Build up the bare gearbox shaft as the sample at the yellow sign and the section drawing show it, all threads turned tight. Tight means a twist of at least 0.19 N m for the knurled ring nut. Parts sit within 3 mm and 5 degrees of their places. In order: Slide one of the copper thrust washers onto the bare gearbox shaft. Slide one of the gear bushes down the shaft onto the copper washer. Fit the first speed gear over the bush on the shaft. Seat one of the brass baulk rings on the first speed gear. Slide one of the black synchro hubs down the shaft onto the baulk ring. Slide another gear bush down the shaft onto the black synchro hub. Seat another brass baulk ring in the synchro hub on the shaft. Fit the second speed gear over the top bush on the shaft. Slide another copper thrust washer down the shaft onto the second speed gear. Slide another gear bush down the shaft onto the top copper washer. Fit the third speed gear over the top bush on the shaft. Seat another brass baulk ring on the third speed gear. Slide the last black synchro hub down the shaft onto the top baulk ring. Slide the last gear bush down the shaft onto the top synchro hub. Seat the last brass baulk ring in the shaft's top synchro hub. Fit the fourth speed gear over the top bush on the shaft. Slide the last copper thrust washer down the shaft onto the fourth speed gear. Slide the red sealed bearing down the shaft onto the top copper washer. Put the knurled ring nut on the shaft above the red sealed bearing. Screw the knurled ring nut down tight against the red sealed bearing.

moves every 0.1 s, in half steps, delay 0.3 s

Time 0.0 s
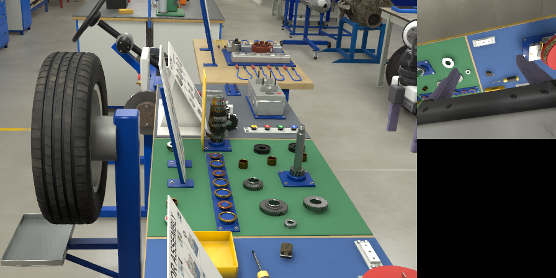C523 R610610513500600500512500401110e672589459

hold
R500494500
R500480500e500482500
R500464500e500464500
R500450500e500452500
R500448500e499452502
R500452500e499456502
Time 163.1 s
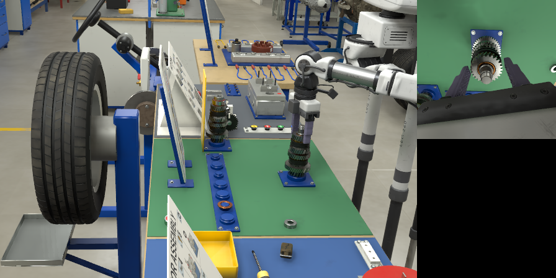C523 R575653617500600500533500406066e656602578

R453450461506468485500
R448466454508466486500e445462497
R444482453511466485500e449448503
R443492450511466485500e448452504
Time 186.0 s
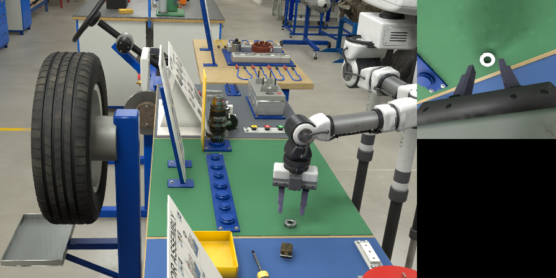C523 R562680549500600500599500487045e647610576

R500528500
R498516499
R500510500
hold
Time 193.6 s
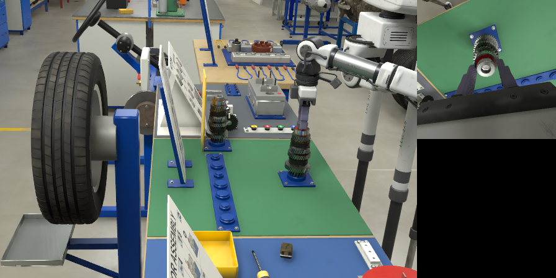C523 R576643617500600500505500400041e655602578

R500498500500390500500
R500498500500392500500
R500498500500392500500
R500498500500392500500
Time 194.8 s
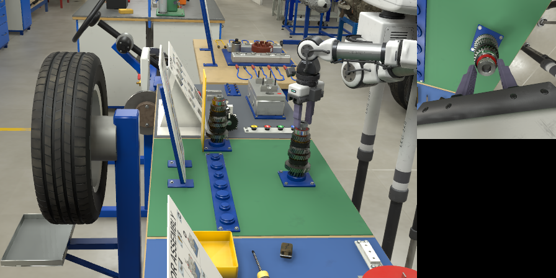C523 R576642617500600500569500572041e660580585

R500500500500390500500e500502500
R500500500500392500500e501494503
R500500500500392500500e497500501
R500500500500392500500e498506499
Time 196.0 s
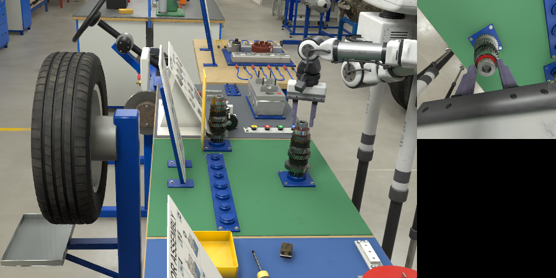C523 R576642617499600500401499514041e660580585

R500500500500500500488
hold
hold
hold
hold
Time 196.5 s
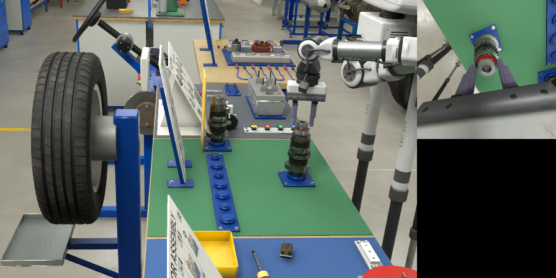C523 R576642617500600500400500506034e660578586

R500500500500500500495
R500500500500516500500
R500500500499558502500
R500500500499594502500
R500500500500608500500
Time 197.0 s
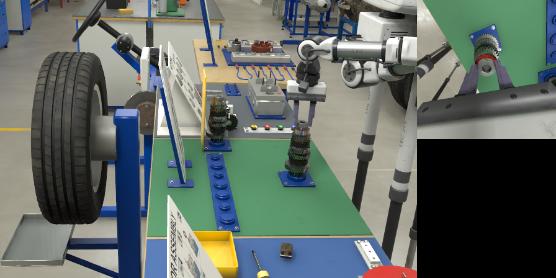C523 R576642617500600500400500507033e660578586

R500500500500610500500
R500500500500612500500e490560478
R500500500500612500500
R500500500500612500500
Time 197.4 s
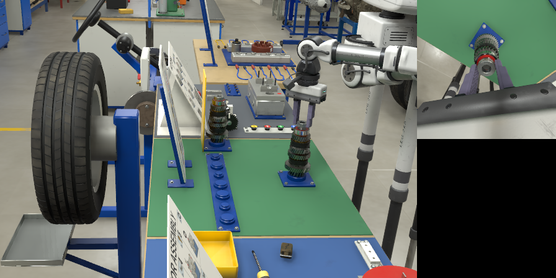C523 R576642617500600500424500565033e659585583

R500500500500610500500e495528491
R500500500502610501500e501510498
R501500498502612501500e506496502
R501500498500612500500e502498501
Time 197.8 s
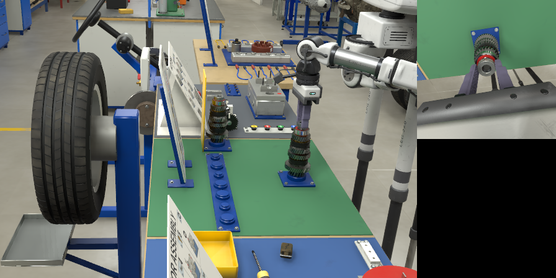C523 R576642617500600500493500600033e656597579

R501500498500610500500e496508498
R501500498500610500500e500500500
R501500498500612500500e500500500
R501500498500612500500e501490503
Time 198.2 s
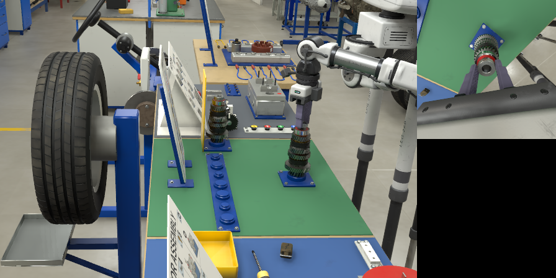C523 R576642617500600500566500575033e656597579

R501500498500612500500
R501500498500610500500e502494501
R501500498500612500500e500500500
R501500498499612502500e507486505
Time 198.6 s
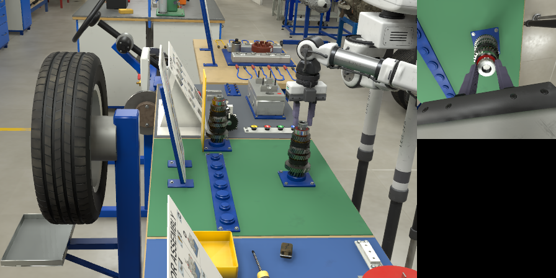C523 R576642617500600500600500496033e656598579

R499500497499612502500e502502501
R499500497499610502500e499498502
R499500497500610500500e501504498
R499500497500612500500
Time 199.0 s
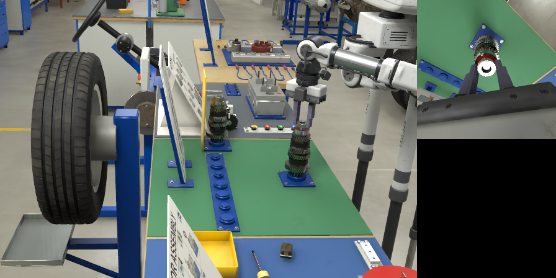C523 R576642617500600500567500426033e656597579

R499500497500604500500
R498500499500582500500e490532492
R498500499499556502500
R498500499499528502500
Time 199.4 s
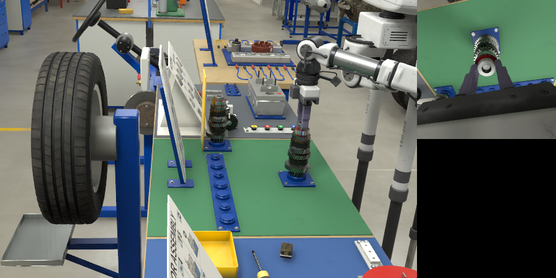C523 R576642617501600500504500400033e655599578

R498500499500510500500
hold
hold
R498500499500498500510
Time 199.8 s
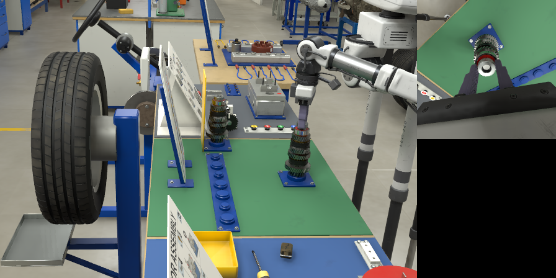C523 R576642617500600500470500404033e654604577

R498500499500498500508
hold
hold
R500500500500484500500
R502500501500444500500
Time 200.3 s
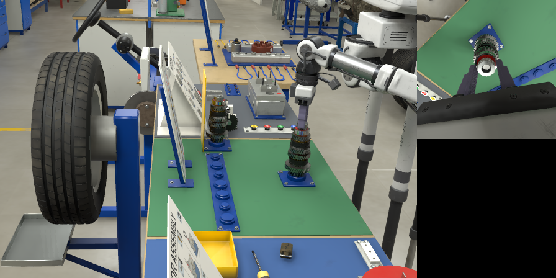C523 R576642617500600500471500404043e654604577

R502500501500408500500
R502500501500390500500e517452511
R500500500500388500500
R500500500500388500500
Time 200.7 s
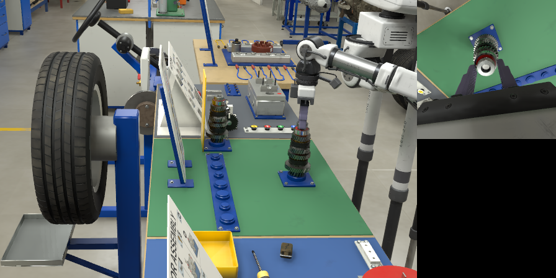C523 R576642617500600500505500400041e655600578

R500500500500390500500e513448516
R500500500500390500500
R500500500500388500500
R500500500500388500500
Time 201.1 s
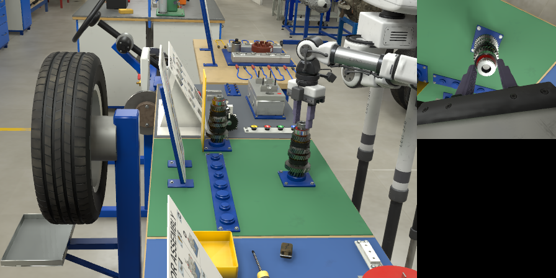C523 R576642617501600500568499427041e657593580

R500500500500390500500e506474511
R500498500499390502500e505484509
R500500500499388502500e504504500
R500500500500388500500e503494503
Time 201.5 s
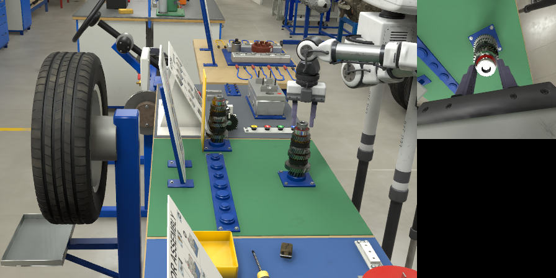C523 R576642617501600500600499497041e659582584

R499500502502390501500e500504500
R500500500500390500500e502500501
R500500500500390500500e502508496
R500500500500388500500e501496503
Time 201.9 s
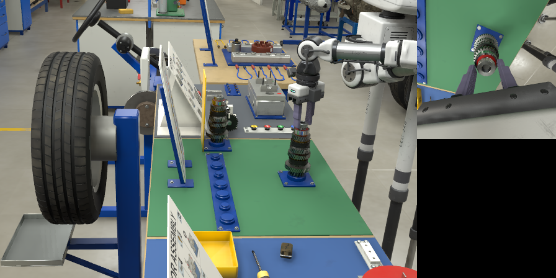C523 R576642617500600500565500576041e660580585

R498500499500388500500e500500500
R500500500500388500500e501494503
R500500500500390500500e500500500
R500500500500390500500e499506497
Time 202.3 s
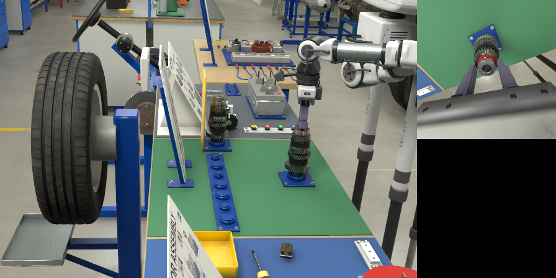C523 R576642617500600500502500600041e660580585

R500500500500390500500e498504499
R500500500500388500500e500500500
R500500500500396500500e499498502
R500500500500416500500e498494504
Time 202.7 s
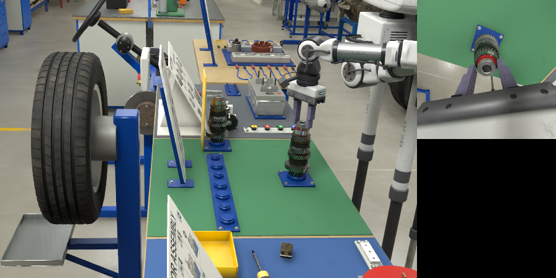C523 R576642617500600500431500572041e660580585

R500500500500444500500e497500501
R500500500500472500500
hold
hold
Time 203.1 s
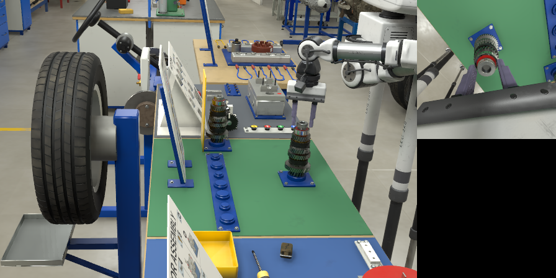C523 R576642617499600500401499514041e660580585

R500500500500500500488
hold
hold
hold
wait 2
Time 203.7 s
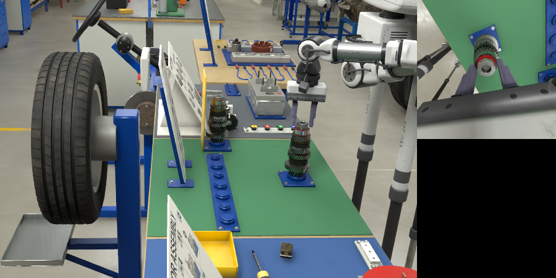C523 R576642617499600500400499506041e660580585

R500500500500518500495
R500500500500558500500
R500500500500594500500
R500500500500608500500e488560478
